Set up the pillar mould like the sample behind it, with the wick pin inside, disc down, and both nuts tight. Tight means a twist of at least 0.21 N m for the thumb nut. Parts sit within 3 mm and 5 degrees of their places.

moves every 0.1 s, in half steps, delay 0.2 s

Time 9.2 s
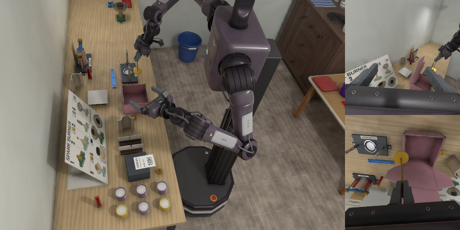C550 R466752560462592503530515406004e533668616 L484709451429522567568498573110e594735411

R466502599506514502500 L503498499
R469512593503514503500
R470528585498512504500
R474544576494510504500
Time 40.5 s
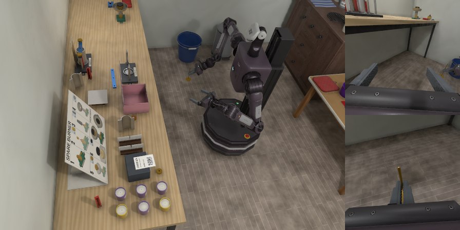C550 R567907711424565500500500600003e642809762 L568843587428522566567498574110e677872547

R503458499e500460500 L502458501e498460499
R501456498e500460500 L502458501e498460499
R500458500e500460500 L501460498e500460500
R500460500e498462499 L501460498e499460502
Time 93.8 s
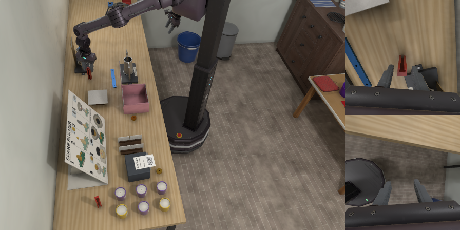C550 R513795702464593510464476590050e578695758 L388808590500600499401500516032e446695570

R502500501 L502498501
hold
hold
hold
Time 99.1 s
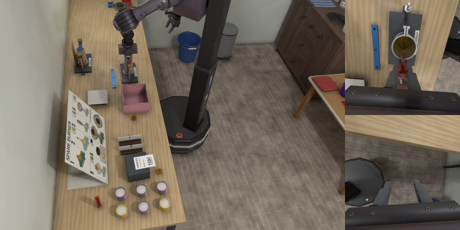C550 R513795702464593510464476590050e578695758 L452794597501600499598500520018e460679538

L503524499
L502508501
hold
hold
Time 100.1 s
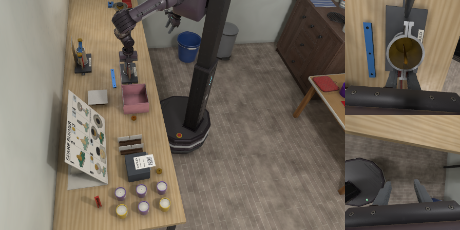C550 R513795702464593510464476590050e578695758 L452805597500600500598500520018e457683542

hold
L503486499
L503462499
L501436498
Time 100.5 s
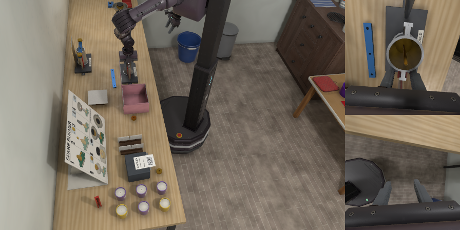C550 R513795702464593510464476590050e578695758 L452805597500600500598500520032e457683542

L501416498
L488410502501500509500
L469414507502500520500
L446422510504500532508
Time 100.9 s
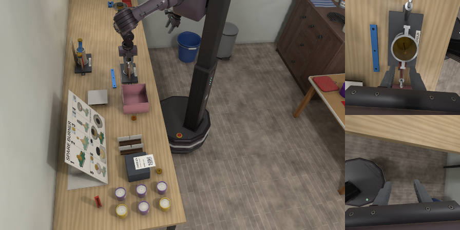C550 R513795702464593510464476590050e578695758 L452792597500600500598500520032e461678537

L423430514504502543500
L411432518504502543500
L410432519504502532500
L415432517503500519500
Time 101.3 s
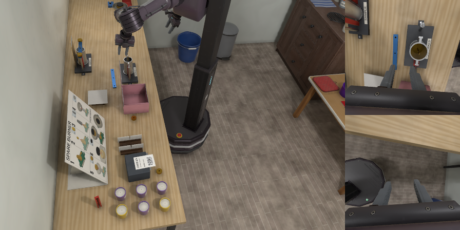C550 R513795702464593510464476590050e578695758 L443776598481598503596518520032e467673530

L416432515501500509500
L418432516500502504500
L417432518500502504500e472486527
L429440516
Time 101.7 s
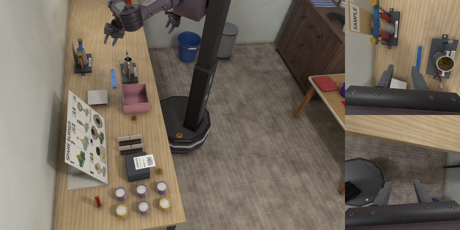C550 R513795702464593510464476590050e578695758 L420760602461592505591537520040e467671531

L445454512501500503500
L469472507
L490486503
L501494498499500502500
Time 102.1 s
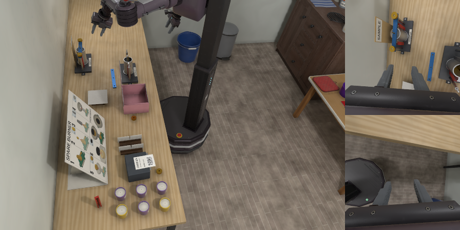C550 R513795702464593510464476590050e578695758 L404747606459591506590539519040e462669535

L503498499
hold
hold
hold
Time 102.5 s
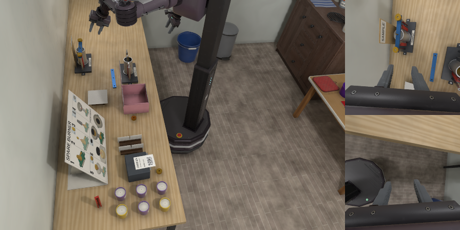C550 R513795702464593510464476590050e578695758 L403745606459591506590540519040e461669536

L502500501
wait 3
B499501500
B497503500
B494507500
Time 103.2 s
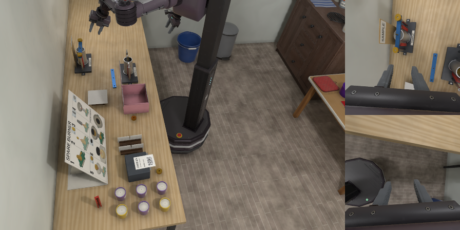C550 R513795702464593510464476590050e578695758 L402746606459591506590540519040e461669536

B491511500
B488515501
B485518501
B483521500
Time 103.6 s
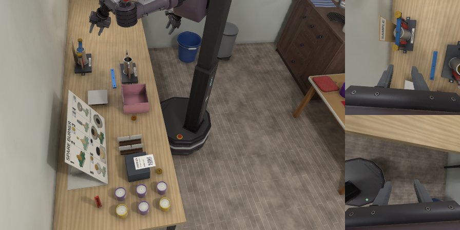C550 R514795698464593510464476590050e579695754 L404746602459591505590540519040e462669532

B480524500
B477528500
B474531501
B472534501
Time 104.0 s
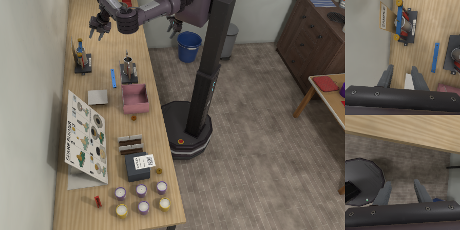C550 R517795685464593510464476590050e581695743 L406746589459591506590540519040e464669520

B470537501
B468539500
B465542500
B463544500
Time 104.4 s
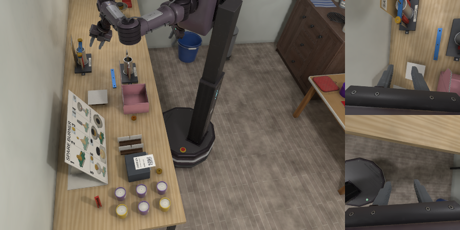C550 R520795668464593510463476590050e584695724 L410746572459591505590540519040e468669501

B461546501
B460548501
B458551501
B457552501
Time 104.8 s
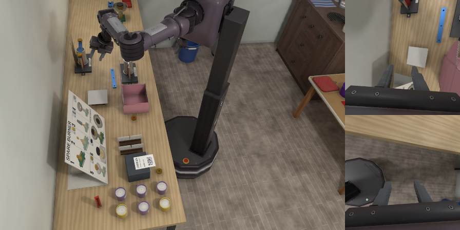C550 R526795640464593510463476590050e589695699 L415746543459591505590540519040e474669476

B456553501
B455554500
B454555500
B454556501
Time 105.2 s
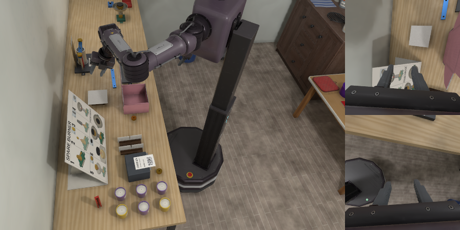C550 R531795614464593510463476590050e595695670 L421746517459591505590540520040e480669447

B454557501
B453557501
B453557501
B453556501
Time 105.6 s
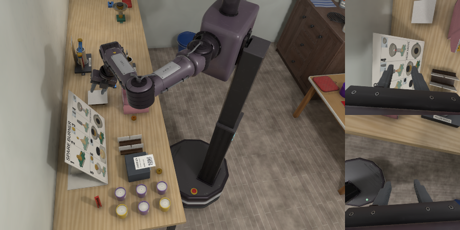C550 R538795578464593510463476590050e601695638 L428746481459591505590540520040e487669415

B454556501
B454555501
B455554500
B456553500
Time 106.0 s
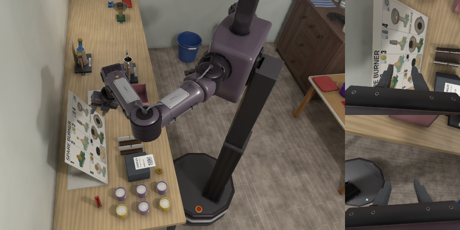C550 R545795546464593510463476590050e608695606 L435746449459591505590540520040e494669383

B457552501
B458550501
B460548501
B462546501
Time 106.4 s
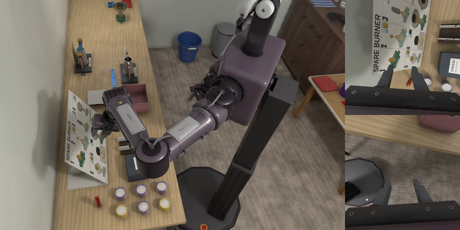C550 R551795516464593510463476590050e614695576 L442746419459591505590540520040e500669353

B464544501
B466542500
B467540500
B469537500
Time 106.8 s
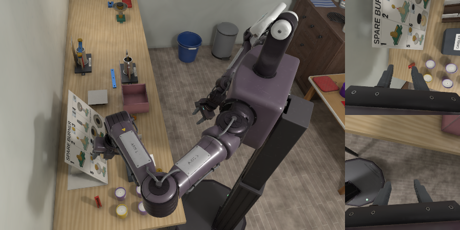C550 R556795490464593510462476589050e619695550 L447746392459591505590540520040e506669326

B472533501
L504498502 B475530501
B477527500
B480524500
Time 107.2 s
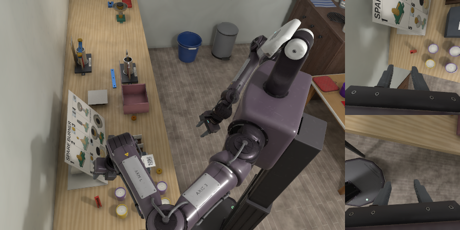C550 R561795470464593510462476589050e624695529 L452746372459591505590540521040e511669305

B483521500
B486518500
B488514500
B491510501
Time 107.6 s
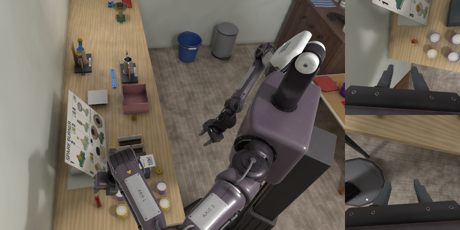C550 R564795457464593510462476589050e627695515 L455746359459591505590540520040e514669291

B494507500
hold
hold
hold
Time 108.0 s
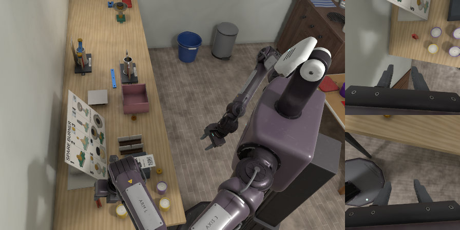C550 R565795452464593510462476589050e628695509 L456746353459591505589540521040e516669285

hold
hold
hold
hold
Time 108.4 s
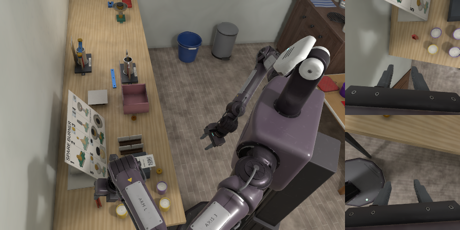C550 R565795452464593509462476589050e628695509 L456746354459591505590540520040e515669285

hold
hold
hold
R488504493507478499500 L494524510503496499500
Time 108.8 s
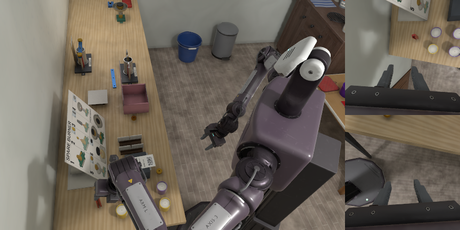C550 R565795452464593510462476589050e628695509 L456746354459591505589540520040e516669285

R470506483514454497500 L485552522507492499500
R453508477519436497500 L475576531512488498500
R445512471523422496500e429516495 L470590537512486496500
R441514470525416497500e419514491 L468596541514486493500
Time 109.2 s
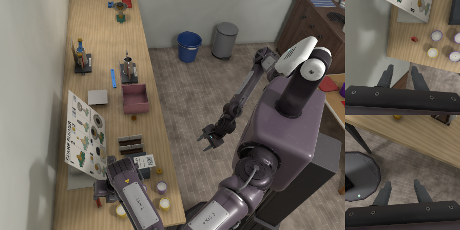C550 R560796450463593508442471576050e625697508 L453753357459591507589538526040e513670287

R443512470527416498500e419510486 L470596542515486489500
R446512469529418499500e417504486 L476596544522488479500
R446512469530418501500e413500480 L480594544526490467500
R445512471530416501500e415494476 L484576534522492466500
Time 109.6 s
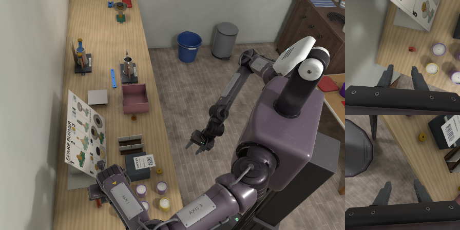C550 R548799444462593503412463528050e608699506 L446773365464593511588530537040e506677297

R442512472530416501500e416490472 L489552526518494473500
R442512472530418501500e415486465 L497524514510498485500
R445510471532418502500e416482462 L503504503
R445510471532416502500e417480453 L504496500
